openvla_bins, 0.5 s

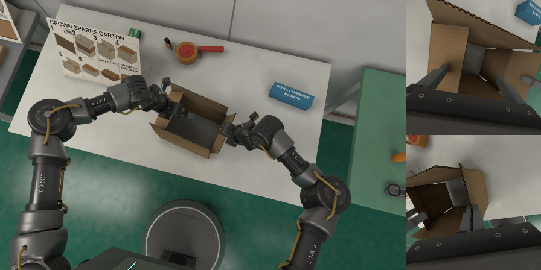R 90 -7 1039, -29 -4 96, 85 45 28, 3. L -92 -88 1051, 38 15 91, 86 32 -41, 110. Base. Camera 1271, 0 -22 -98

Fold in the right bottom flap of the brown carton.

128 128 128 128 128 128 0 136 134 136 112 170 117 255 128 128 128
